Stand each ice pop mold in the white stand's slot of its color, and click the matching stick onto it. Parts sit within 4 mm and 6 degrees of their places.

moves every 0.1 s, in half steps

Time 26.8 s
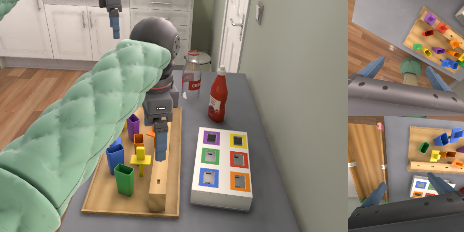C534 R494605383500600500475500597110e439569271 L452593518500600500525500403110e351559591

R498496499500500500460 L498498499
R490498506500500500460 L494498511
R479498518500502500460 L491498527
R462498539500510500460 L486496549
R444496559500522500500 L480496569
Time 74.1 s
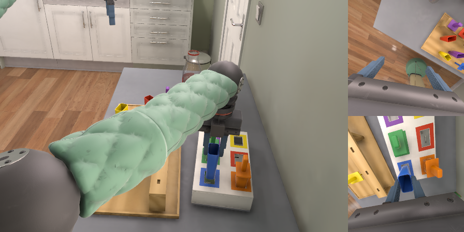C534 R531636410499600500599501486030e460565306 L443593552500600500525500403110e331571600

R497532496
R496544498
R497558496
R499560497e518530518
R499544497
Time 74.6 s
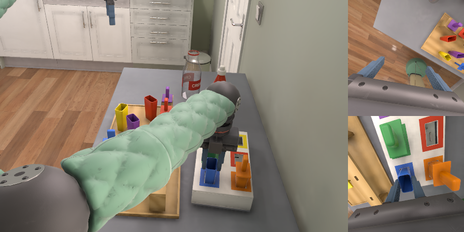C534 R531650410499600500599501486030e462571306 L443593552500600500525500403110e331571600

R498524499
R497508496
R497502496
hold
hold
R499502497500500500512
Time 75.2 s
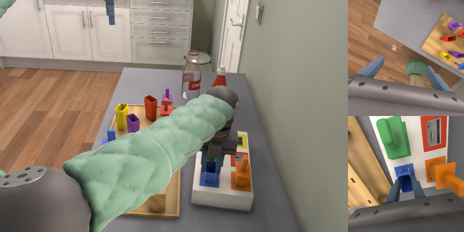C534 R531652410499600500599501487030e462572306 L443593552500600500525500403110e331571600

hold
hold
hold
R498494499
R496480498
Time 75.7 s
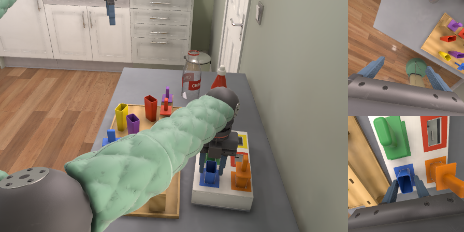C534 R532652410499600500599501487042e462572306 L443593552500600500525500403110e331571600

R496466498
R491444500500502500500
R479432505500506500500
R458434516500516500500e494468512
R435450525500528500487e494468512
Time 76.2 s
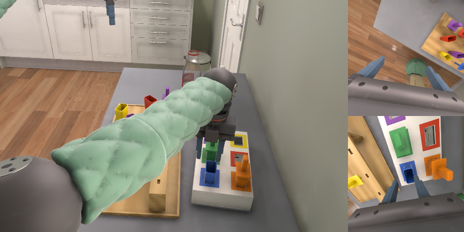C534 R527640412500600500598500481042e460566305 L443593552500600500525500403110e331571600

R429466528500534500500e494470512
R432480527500538500500
R437488526500538500500
R437492526500538500500
R437492526502538501500
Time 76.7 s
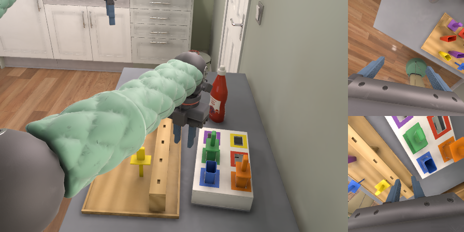C534 R510634419500600500587500451029e457558305 L443593552500600500525500403110e331571600

R438496524502538501500
R438496524500538500500e499478524
R437496526500538500500e499474529
R434498527500538500500e500476527
R438498524500538500500e500480525
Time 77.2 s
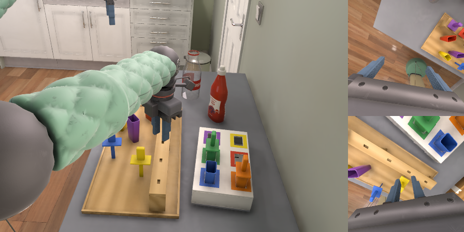C534 R494634426500600500566500424029e454551308 L443593552500600500525500403110e331571600

R438498524500540500500e501480528
R438498524502538501500e499478531
R438498524502538501500
R436498523499538502500
R437498526500538500500
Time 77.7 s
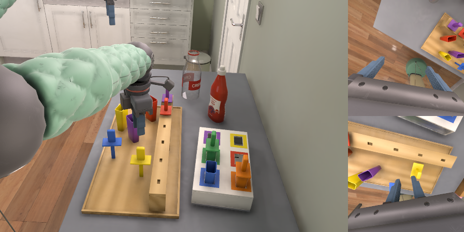C534 R479634433500600500536500407029e452543313 L443593552500600500525500403110e331571600

R432502527500538500500
R425506531500532500500
R420508533500526500500e500474552
R435512525502516501500e503484542
R455514517
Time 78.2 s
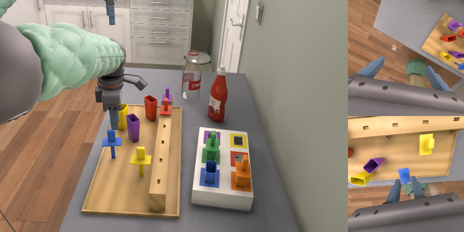C534 R460637440501600500511500401029e450536322 L443593552500600500525500403110e331571600

R478512507
R491506500
R497500496500500500500
hold
hold
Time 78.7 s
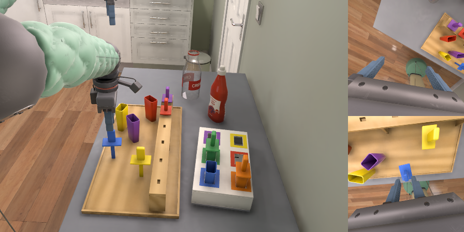C534 R458639441500600500510500400029e450536324 L443593552500600500525500403110e331571600

hold
R499512497
R499528497
R499548497
R499556497
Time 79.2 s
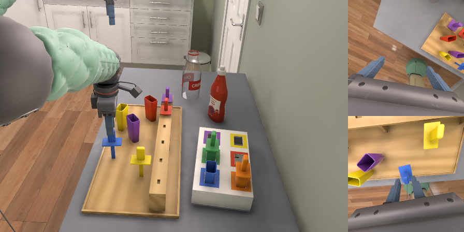C534 R458644442500600500510500401029e452538326 L443593552500600500525500403110e331571600

R497548496
R498532499502500501480
R496516498
R499504497500500500500
hold
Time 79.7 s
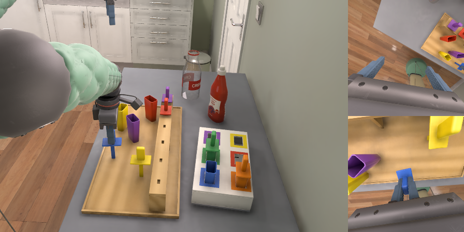C534 R458652441500600500510500400013e455542327 L443593552500600500525500403110e331571600

hold
hold
R499498497500500500496
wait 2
R496484498
R499466497e495490502
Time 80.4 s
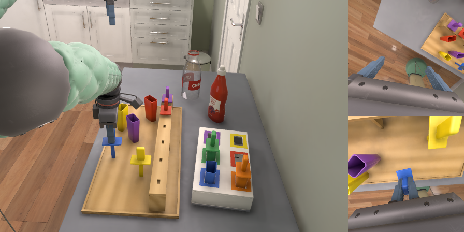C534 R458651442499600500510500401012e455541327 L443593552500600500525500403110e331571600

R502436496501496498500e487482491
R508414493500490500500e482482482
R520404488500480500500e485492472
R533412481500470500500e492504469
R544428476500464500500e500514470
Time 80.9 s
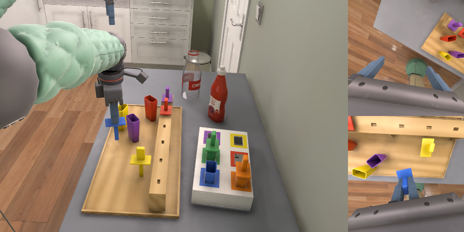C534 R462632440500600500523500403012e450537320 L443593552500600500525500403110e331571600

R551446475500462500500e506520476
R557460473500462500500e511526479
R560470471500464500500e514530482
R561478469500462500500e515534483
R564484468500462500500e516536486
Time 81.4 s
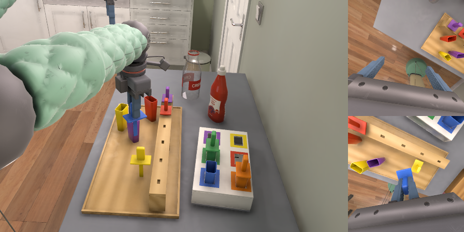C534 R479622433499600500557501418012e450542311 L443593552500600500525500403110e331571600

R565490466501462498500e517536489
R567494467501462498500e518536491
R567496467500462500500e519534494
R564498468500464500500
R564498468501464498500
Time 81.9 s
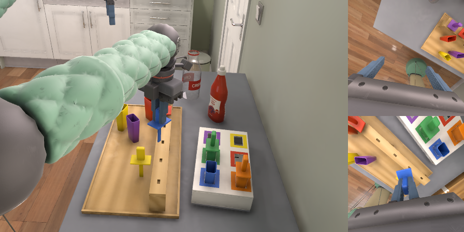C534 R496621425499600500581501442012e453550307 L443593552500600500525500403110e331571600

R567498467501462498500
R567498467500462500500
R565498466500462500500
R570500465501462498500e518528509
R573502464499464497500e517526511
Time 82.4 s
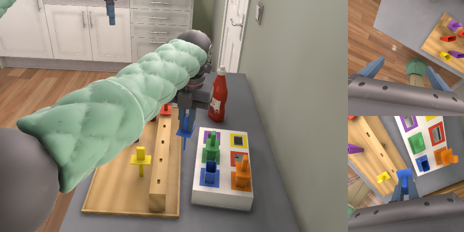C534 R513621418499600500595501469012e456557304 L443593552500600500525500403110e331571600

R581504461499468497500e520528517
R579510460500476500500e522530518
R562514467500488500500
R541514478
R519510490
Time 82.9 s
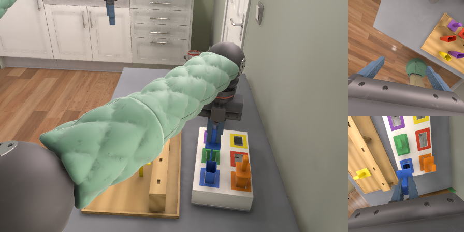C534 R531625410499600500599501486012e459562305 L443593552500600500525500403110e331571600

R505504494
hold
hold
hold
hold
R498510499
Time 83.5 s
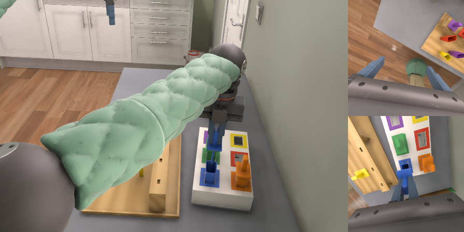C534 R531626410500600500599500486012e459563305 L443593552500600500525500403110e331571600

R496526498
R497552496
R500570496
R500570496
R497556496e515524515
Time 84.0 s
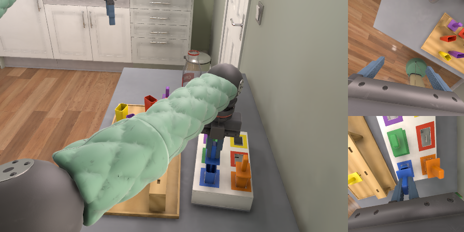C534 R531639410499600500599501486012e461569305 L443593552500600500525500403110e331571600

R496540498
R496524498
R497524496
R499526497
R499534497
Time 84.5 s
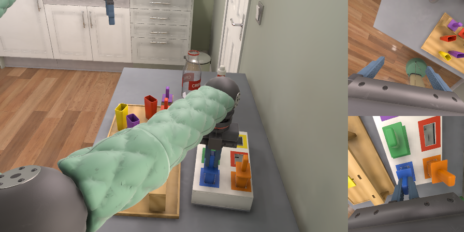C534 R531646410500600500599500486012e462571305 L443593552500600500525500403110e331571600

R499540497
R499542497
hold
R499534497
R499522497
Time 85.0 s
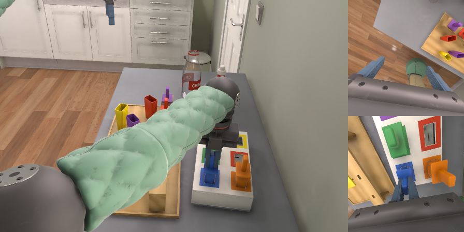C534 R531646410500600499599500486012e462572306 L443593552500600500525500403110e332571600

R497502496
R497482496
R496472498
R495464497
hold
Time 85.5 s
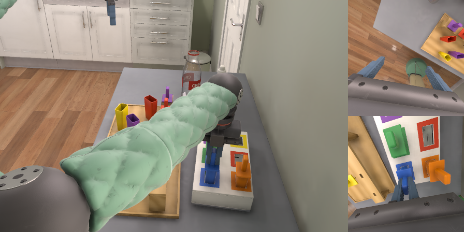C534 R532642410499600500599501486012e461570305 L444593552500600500525500403110e331571600

R495488497
hold
hold
R501508498
R499518497e512508520
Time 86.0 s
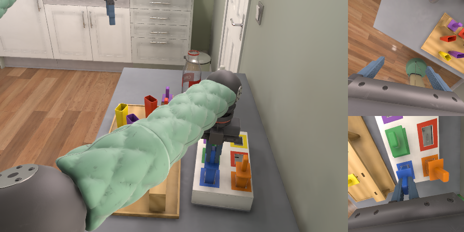C534 R531642410499600500599500486012e461570305 L443593552500600500525500403110e331571600

R497522496
R497518496
hold
R499502497
hold
hold
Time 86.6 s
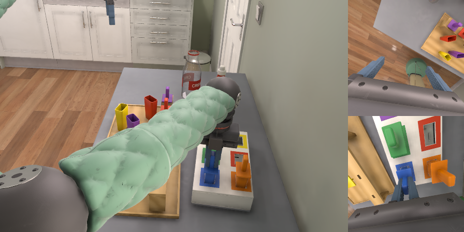C534 R531646410499600500599500486012e462571305 L443593552500600500525500403110e331571600

R499502497500500500513
hold
hold
hold
R496490498
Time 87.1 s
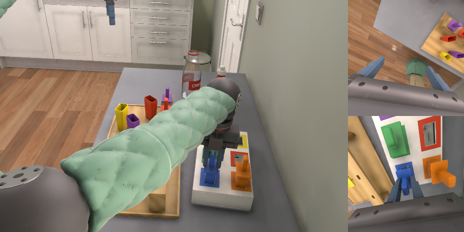C534 R532646410499600499599500486025e462571305 L443593552500600500525500403110e331571600

R496476498
R498454499
R499434497
R490426506
R474434520
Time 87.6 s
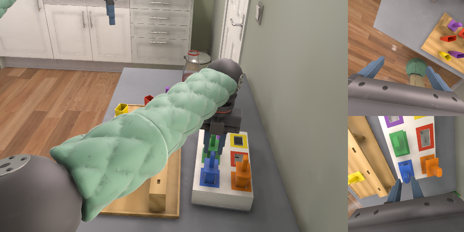C534 R530633411500600500599500486025e460567305 L443593552500600500525500403110e331571600

R455452544500500500521e505476534
R438466562500504500500e506472544
R427478575500506500500
R422486577500506500500
R420492580500506500500
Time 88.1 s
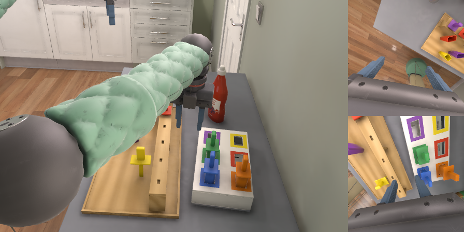C534 R513626429500600499598500482046e460559313 L443593552500600500525500403110e331571600

R421496578500508500500e514484559
R421498578502508501500e512482563
R422496577502508501500
R421498578500508500500
R420496580500508500500
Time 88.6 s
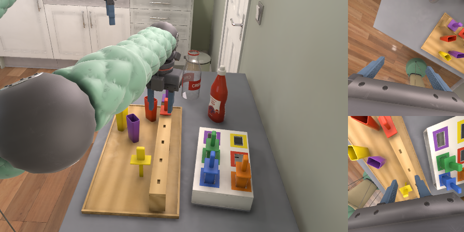C534 R495626447500600499597500476046e461553326 L443593552500600500525500403110e331571600

R420496580502508501500e509484577
R422498577503508499500
R421498578503506499500
R421500578500506500500
R421504578500506500500e503490590
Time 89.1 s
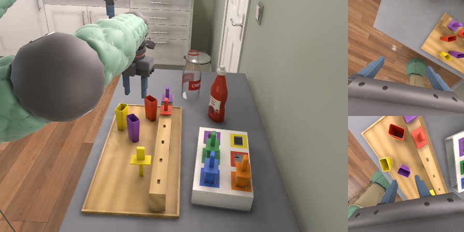C534 R472627470500600499595500469046e461548344 L443593552500600500525500403110e331571600

R424508576e501492589
R432514566502504501500e502500578
R454518546
R471534525
R489552508
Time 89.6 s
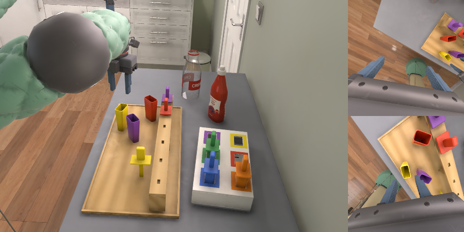C534 R460632483500600500594500467046e461546359 L443593552500600500525500403110e331571600

R496560498
R497552496
R496530498
R496516498
R499504497
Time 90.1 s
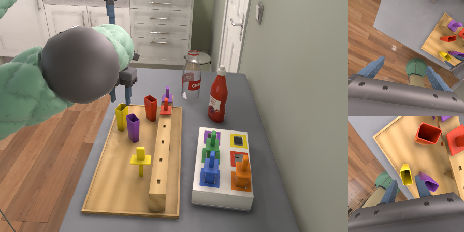C534 R459643483500600500594500467046e463551361 L443593552500600500525500403110e331571600

hold
hold
hold
R499506497
R499514497
R497526496e509518518
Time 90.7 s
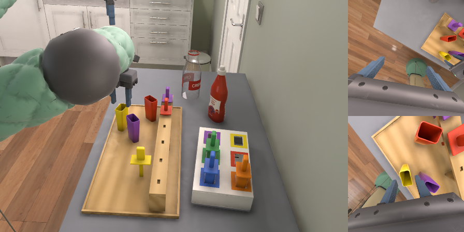C534 R460645483500600500594500467046e464552361 L443593552500600500525500403110e331571600

R497532496
R498530499
R499522497500500500482
R499510497
R497502496
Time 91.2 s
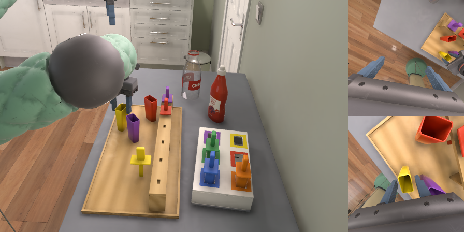C534 R460652483500600500594500467046e465555363 L443593552500600500525500403110e331571600

hold
hold
hold
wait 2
R499484497
R499464497
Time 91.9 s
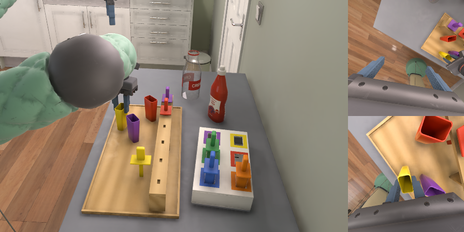C534 R460650483500600500594500467030e465555363 L443593552500600500525500403110e331571600

R499432497
R499408497e484470496
R501398498e482466495
R510406494e487474495
R540428485500498500500
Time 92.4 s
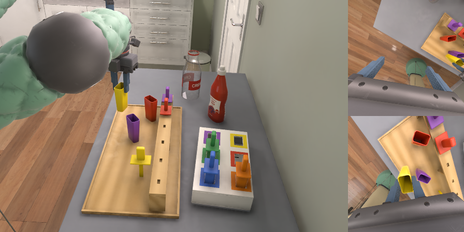C534 R461629482500600500594500467030e461546359 L443593552500600500525500403110e331571600

R572446474500498500500
R596464467500496500500
R605476462500494500500
R608486462500492500500e515532488
R608492462501492498500e514530494
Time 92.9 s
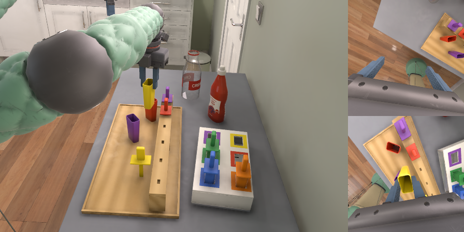C534 R487622474499600500596501472030e463549351 L443593552500600500525500403110e331571600

R604494464501492498500
R607496463501494498500
R610498462500494500500
R608498462498492499500
R608498462499492497500e518534523
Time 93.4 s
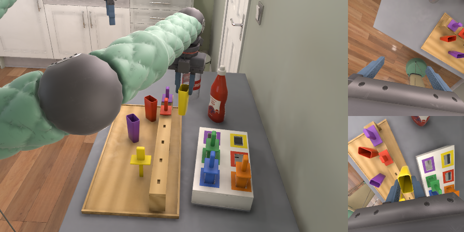C534 R516622466499600500598501478030e466557349 L443593552500600500525500403110e331571600

R608498462501492498500e517534527
R605496462501492498500e517536532
R607500463501492498500e520544540
R606508465501494498500e520546549
R607518463500494500500
